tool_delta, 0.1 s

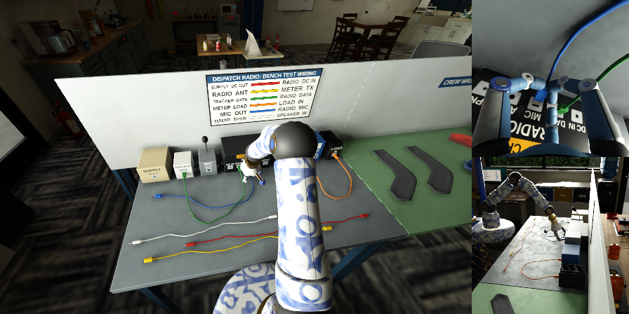R 63 701 644, -4 92 39, -100 -2 -5, 4, tips 0 -17 133, 4 0 132, -6 6 134. Base. Head -10 42. Camera 721, 0 67 74, 100 0 0

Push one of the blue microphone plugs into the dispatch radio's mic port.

R500500500500500500496t500506497i495499497m506493495 B500500500
